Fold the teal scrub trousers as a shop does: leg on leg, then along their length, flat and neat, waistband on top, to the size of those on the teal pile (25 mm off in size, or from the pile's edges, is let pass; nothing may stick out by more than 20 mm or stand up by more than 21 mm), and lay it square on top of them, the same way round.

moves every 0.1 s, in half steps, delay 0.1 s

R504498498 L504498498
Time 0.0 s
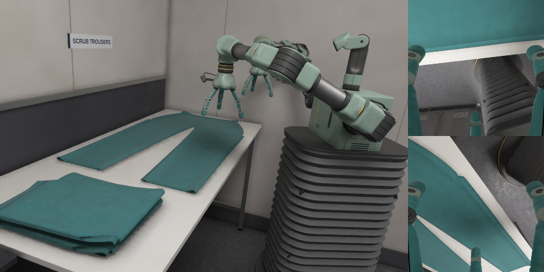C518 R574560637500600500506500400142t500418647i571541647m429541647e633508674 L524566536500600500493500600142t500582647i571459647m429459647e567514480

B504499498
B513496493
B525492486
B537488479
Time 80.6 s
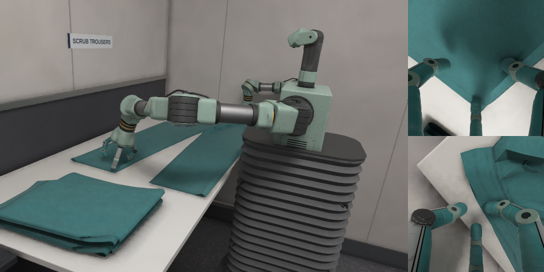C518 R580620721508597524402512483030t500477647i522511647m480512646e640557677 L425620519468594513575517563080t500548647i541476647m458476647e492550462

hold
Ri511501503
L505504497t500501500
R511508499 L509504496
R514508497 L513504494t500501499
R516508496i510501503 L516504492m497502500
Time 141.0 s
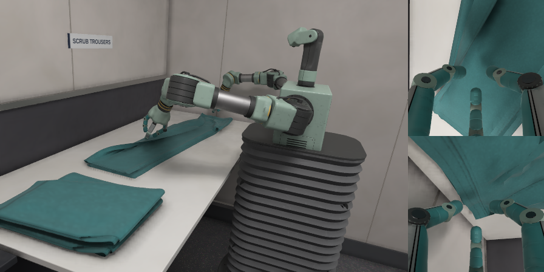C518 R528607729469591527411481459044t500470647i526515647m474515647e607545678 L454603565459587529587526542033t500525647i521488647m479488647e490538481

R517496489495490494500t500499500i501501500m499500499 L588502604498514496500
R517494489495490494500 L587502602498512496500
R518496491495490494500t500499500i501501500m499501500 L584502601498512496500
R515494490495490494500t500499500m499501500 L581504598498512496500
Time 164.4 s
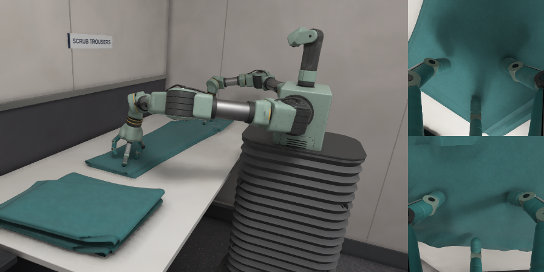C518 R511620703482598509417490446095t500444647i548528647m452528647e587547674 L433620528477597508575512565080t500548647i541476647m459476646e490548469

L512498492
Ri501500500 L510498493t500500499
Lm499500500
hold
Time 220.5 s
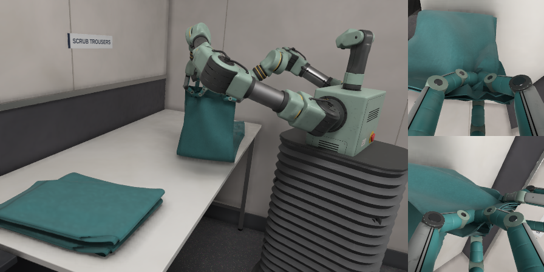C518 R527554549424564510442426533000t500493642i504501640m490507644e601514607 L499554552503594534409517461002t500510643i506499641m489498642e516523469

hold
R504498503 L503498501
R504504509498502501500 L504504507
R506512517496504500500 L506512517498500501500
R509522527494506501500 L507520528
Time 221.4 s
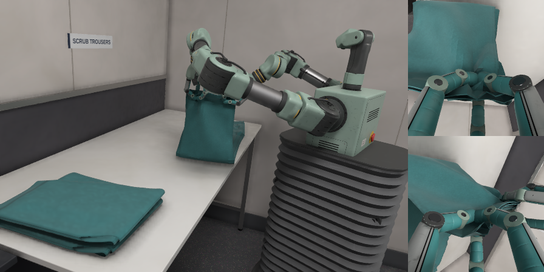C518 R528559556424564510443427538000t500493642i504501640m490507644e602519614 L500560559503594533409517461002t500510643i506499641m489498642e515525475

R511536544 L510534542
R512534541494504501500 L508534543
R509534540494506501500 L508534543498500501500
R509534540494506501500 L510534542498502501500
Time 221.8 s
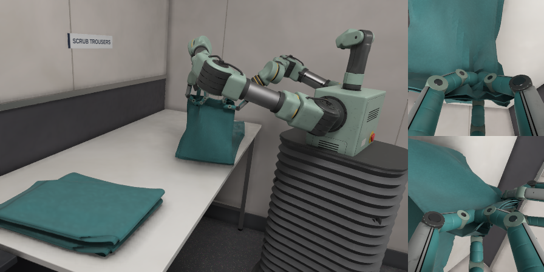C518 R529566563424564510445428542000t500493642i504501640m490507644e605525621 L501566566503594533409516461002t500510643i506499641m489498642e513528481

R510534542494506501500 L509534540
R511534544494506501500 L509534540
R513536543494506501500t500522484 L508534543
R510538542494506501500 L511536544498502501500
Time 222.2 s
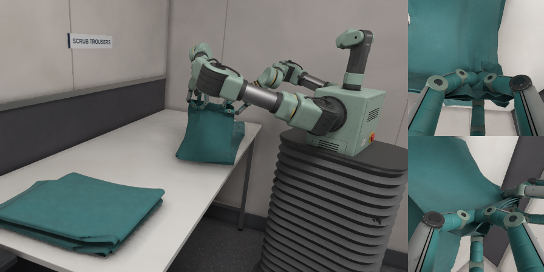C518 R530573570424564510447430547000t500493642i504501640m490507644e608532627 L502573574503595532409516462002t500510643i506499641m489498642e512531488

R510538542494506501500 L509536545e500510549
R511540544492506502500 L509538545e500514549
R510540547492506502500 L509538545499500503500
R510542547492506502500 L509540545497500504500
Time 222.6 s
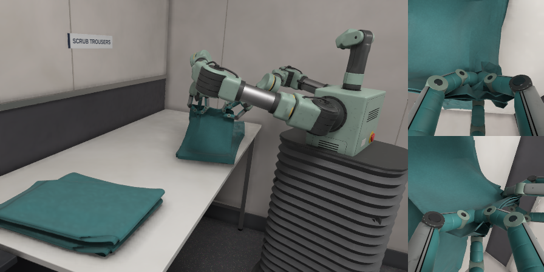C518 R531580578424564510449431552000t500493642i504501640m490507644e612540633 L503580581503595531409515462002t500510643i506499641m489498642e512533495

R510542547493506499500 L510542547496502502500
R510544547493506499500 L507544546496502502500
R510542547494506501500 L509544545
R509542545492506502500 L509542545
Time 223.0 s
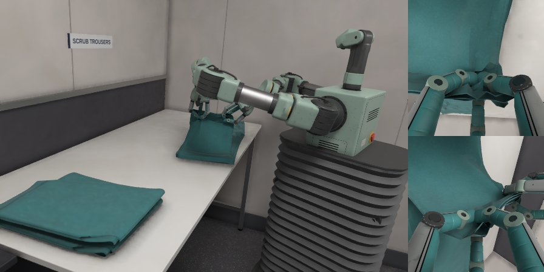C518 R532588586424565510451434557000t500493642i504501640m490507644e617548639 L504588589502596529408513463002t500510643i506499641m489498642e513537504

R510540542492506502500 L508540543498502501500
R510540542492506502500 L508538543498500501500
R508540543494506501500 L508538543
R508540543494506501500 L510538542498498501500
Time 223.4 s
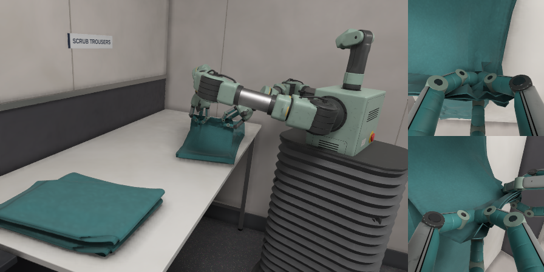C518 R533596594424564509454436561000t500493642i504501640m490507644e623556643 L505596597502596528408513463002t500510643i506499641m489498642e514541512

R509540540 L507540541
R509538540496504500500 L508538538
R509536536496504500500 L507536537499498503500
R507530532494506501500 L506528530
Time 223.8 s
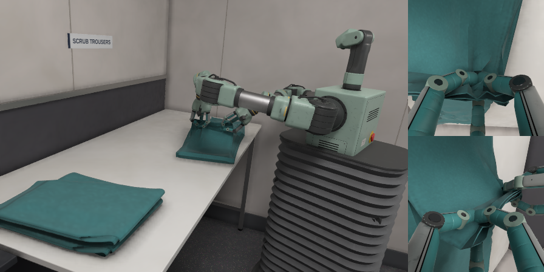C518 R534604602424565510456438565000t500493642i504500640m490507644e628563646 L506604605502596527408512462002t500510643i506499641m489498642e516546519

R505524524 L506522526
R505514515496504502500 L504512516
R504504507 L503504505500500500500
L502498499
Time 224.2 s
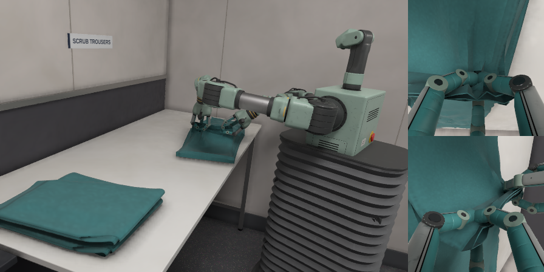C518 R535607606424564510457440567000t500493642i504500640m490508644e631566647 L506607609501597526408511462002t500510643i506499641m489498642e518548523

hold
hold
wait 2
R502500504498502501500 L502500504
R502506508496502500500 L500506509498500501500
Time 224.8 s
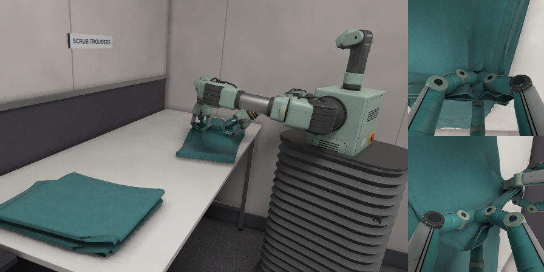C518 R535607606424564510458440568000t500493642i504500640m490508644e631566647 L506607609501597526408511462002t500510643i506499641m489498642e518548524

R501510515494504501500 L501510515
R500514518494506501500 L500512518
R499514521494508501500 L499514521497500499500
R500516522492508502500 L500516522
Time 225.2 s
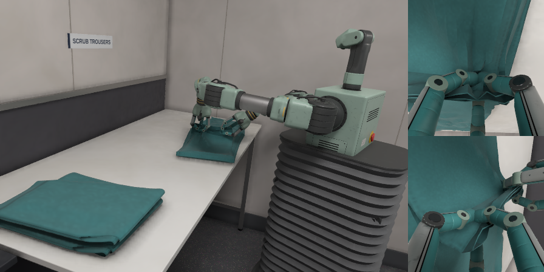C518 R534610609424564510461443572000t500493642i504500640m490508644e633569648 L506610613501597524408511461002t500510643i506499641m489498642e520549528

R500516522491508500500 L500516522
R501518524492506502500 L500516522498500501500
R499516521492506502500 L499514521
R499516521492506502500 L499514521498500501500
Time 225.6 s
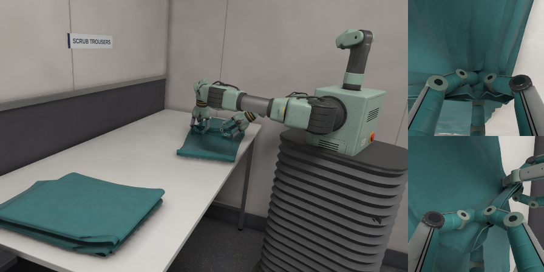C518 R534613613424564510464446576000t500493642i504500640m490508644e636572648 L506613616501597523408510461002t500510643i506499641m489498642e523552534

R500512518492506502500 L500512518
R500508513494506501500 L500510513
R502504508 L502506508
L501500502
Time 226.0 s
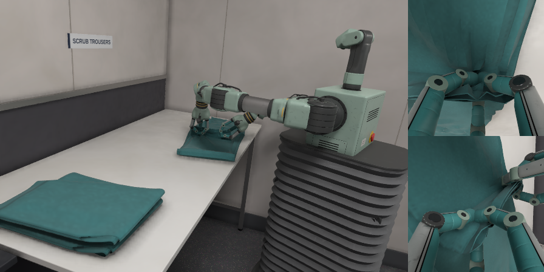C518 R534616616424564510467449579000t500493642i504500640m491507644e637574648 L505616619501597523408510461002t500510643i506499641m489498642e526554538

R502498499
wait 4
Rt500520486i476488480m529481473 Lt500479486i474512478m531513476
R502496499t500515491i481491487m524484481 L502496499t500482488i477510482m528511480
Rt500512493i484493490m520486484 Lt500483489i479509484m526511482
R502494499t500507496i490496495m515489489 Lt500488494i485506491m520507489
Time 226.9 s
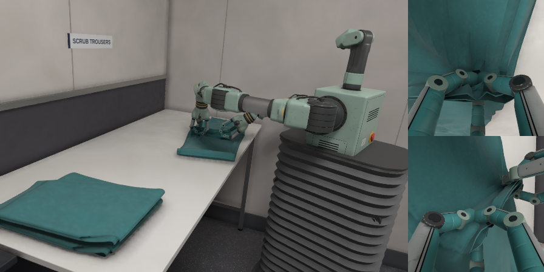C518 R534616616424564510467449579000t500492643i504500640m491508645e637574648 L505616619501597523408510461002t500510643i506499641m489498642e526554538

R502492499t500497501i503504502m502497497 Lt500501500i500497500m505498499
R502492499t500487503i513510506m492503501 L502496499t500510503i511491505m493492503
R501492502t500489504m492503502 Lt500511503i512490505m493491503
R501492502t500485503i518513505m487506502 L504496500t500516503i517488504m487489503
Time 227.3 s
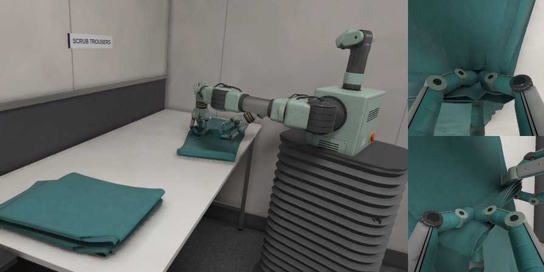C518 R534615616424564510467449579012t500485645i511505644m487508645e637573649 L505616620501597523408510461012t500515645i511495644m487494644e527554539

R501492502t500494501i508505502m494503501 L504496500t500506501i508495502m494495502
R502490499t500492500i508505501m492504500 Lt500507500i508495500m492496500
R503490501t500497500i502501500m497502500 L502494499t500503500i503498500m496499500
R505488502t500494500i505502500m495503500 L503492501t500505500i504498500m495498500
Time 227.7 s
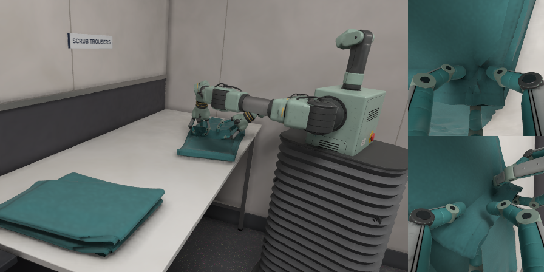C518 R534614617424564510467449579037t500474647i523514647m477513646e638573649 L505616620501597523408510461037t500527646i523486647m477486646e527554539

R506486504t500497500i503501500 L502488504t500504500i503498500
R509482504t500496500i504502500m496502500 L503482505t500504500i504498500m497498500
R510478506t500497500i503502500m497502500 L504476507t500504500m497498500
R513474507t500496500i503502500m497502500 L504470507i503498500m497498500
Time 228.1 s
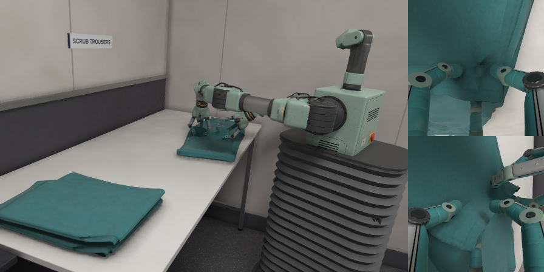C518 R535612618424564510467449579046t500469647i527515647m473516647e639571650 L505614621501597523408510461047t500532647i527484647m473485647e528553541

R513472507i503502500m497502500 L506466508498500501500t500503500i503498500m496498500
R515470508t500497500i503502500e512472510 L504464504t500503500
R517468507t500497500m498501500e514472511 L504462503i502499500
R520466508t500498500 L502460499m499499500
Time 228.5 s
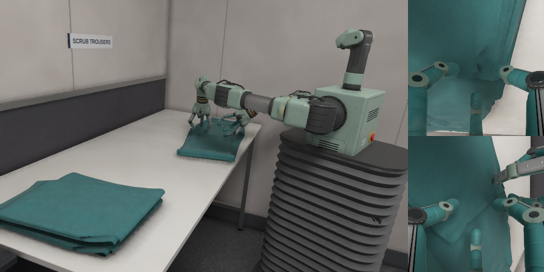C518 R537607620424564510467449579054t500465647i530518647m470518647e641567651 L506609623501598522408509461055t500536647i530482647m469482647e530550543

R522464504i501501500m498501500 L504454496t500501500i502499500m499499500
R526458503 L505448493
R530454503t500499500i501501500 L505442488t500501500m499499500e504464498
R531450500 L507442487
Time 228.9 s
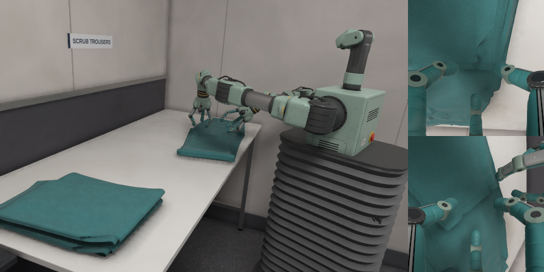C518 R541601621424564510467449579057t500464647i531518647m468518647e645562653 L506601623500598522408509461058t500537647i532481647m468482647e530545543

R532452502t500499500i501500500 L507442487t500501500m499500500
R529458499 L507450487m499500500
R522466500 L506458490
R513478500 L503474492
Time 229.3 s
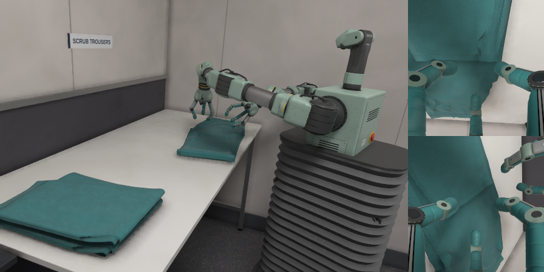C518 R546594621424564510467449579058t500463647i532519647m468519647e649557655 L507592622500597522408509461059t500538647i532481647m468481647e530539541

L502486495
hold
hold
R501496497
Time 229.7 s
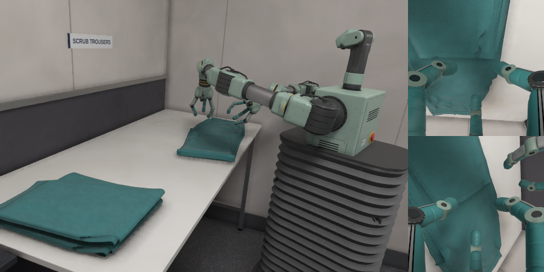C518 R547592622424564510467449579059t500462647i532519647m468519647e650556655 L507590621501598522408509461059t500538647i532481647m467481647e530538541

hold
R500494496 L501496493
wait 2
R500498496
hold
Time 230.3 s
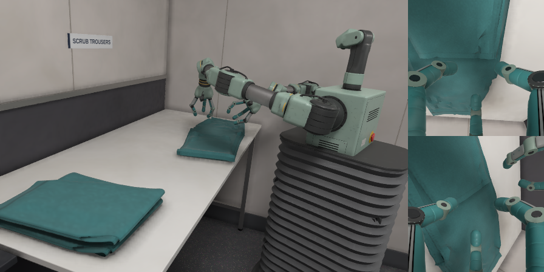C518 R547592621424564510467449579059t500462647i532519647m468519647e649556655 L507589621501598522408509461059t500538647i532481647m467481647e530538541

hold
B501500500
B506503498
B517508496
B529514493
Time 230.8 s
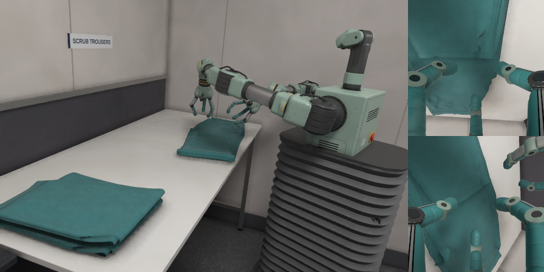C518 R546591622424564510468449579059t500462647i532519647m468519647e647556656 L506589622500597522408509462059t500538647i532481647m467481647e527538543

B539519492
B544522490
B545522490
B541519491
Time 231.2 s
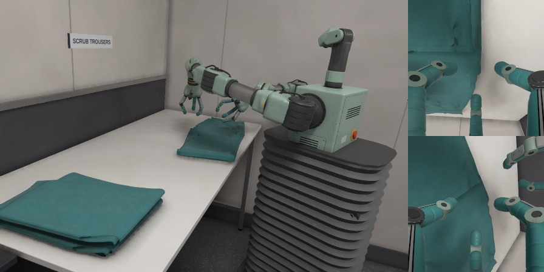C518 R529593630425565512469449580059t500462647i532519647m468519647e633556661 L489590631502598522407510464059t500538647i532481647m467481647e510539551

B533515493
B521510495
B509505498
hold
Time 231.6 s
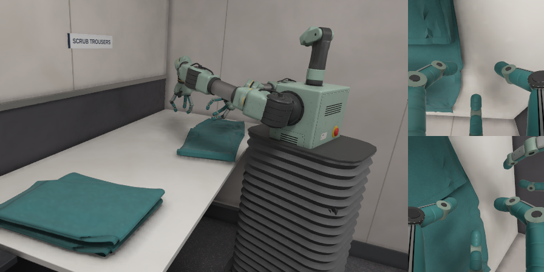C518 R520592635425564513471449581059t500462647i532519647m468519647e625556664 L480590637502598522407510465059t500538647i532481647m467481647e500538555

hold
hold
hold
hold
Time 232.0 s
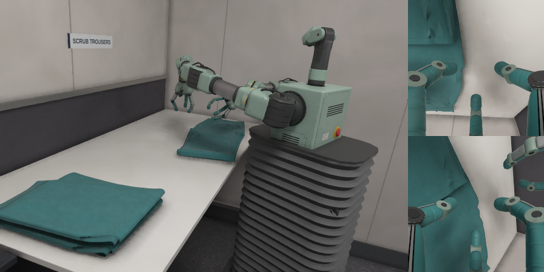C518 R521592635424564513471449581059t500462647i532519647m468519647e625556664 L481589636501598522407509465059t500538647i532481647m467481647e500538555

hold
hold
hold
hold
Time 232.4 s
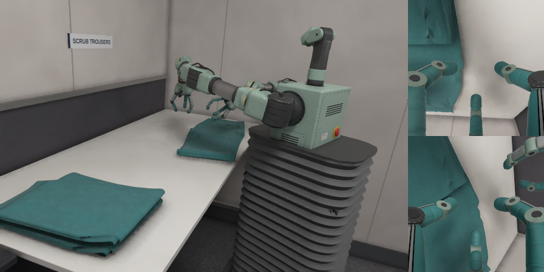C518 R521592635425564513471449581059t500462647i532519647m468519647e625556664 L481589636502598522407509465059t500538647i532481647m467481647e500538555

hold
R500498500502498499500 Li501500500
R501498502504488491500t500498500i502501500m498501500 L506500495500494500500t500501500i502499500m499499500
R504498507510474484500t500497500i503502500m497502500 L512502492497488499500t500503500i503499500m498498500
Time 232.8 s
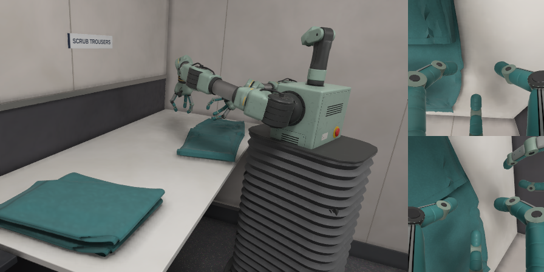C518 R521592635425565512469448580059t500462647i533519647m467519647e625555664 L481590636501598522407509465060t500538647i533481647m467481647e500538555

R504498512513464478500t500496500i504502500m496502500 L515504490497484499500
R504500516513462476500 L517504489496482497500t500503500i502499500m497499500
R504500521513462476500t500497500i503502500m497502500 L520506490496482497500m498499500
R504500521514462475500t500497500i503502500m497502500 L521506489496482497500t500502500i502498500m497499500
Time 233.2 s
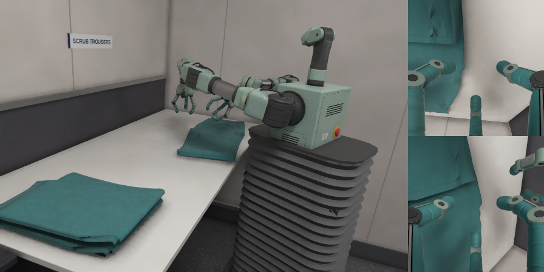C518 R522593638433574502446449567067t500458647i536521647m464521647e626550664 L484591635500598520411510455066t500541647i535480647m465480647e499538554

R504500522514460475500t500496500i503502500m497502500 L523508488497482499500t500502500m498499500
R504502522514460475500i503502500m497502500 L525506487497482499500t500503500i503498500m498499500
R505502524514462475500t500497500i503502500m497502500 L527508487497482499500m498499500
R506504526514462475500t500497500i503502500m497502500 L527508487496484497500t500503500i503499500m498498500
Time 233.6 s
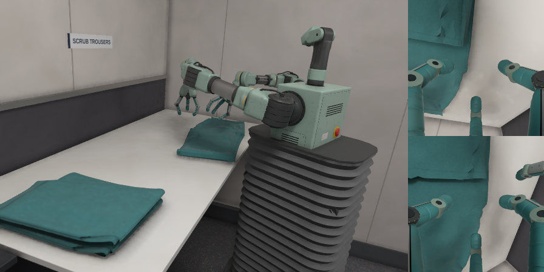C518 R523594642445584494425454547075t500454647i539523647m461523647e623546663 L488593633499598518417509445071t500544647i538478647m463478647e498537552

R507504528514462475500t500497500i503502500m497502500 L529510486496484497500i502499500m498499500
R505504529514460475500t500496500i503502500m497502500 L530510485496482497500t500502500i502499500m497499500
R505504529515460477500i503501500m497501500 L532512484496482497500m498499500
R506504530515462477500t500496500i503502500m497502500 L532512484496482497500t500502500i502499500m497498500
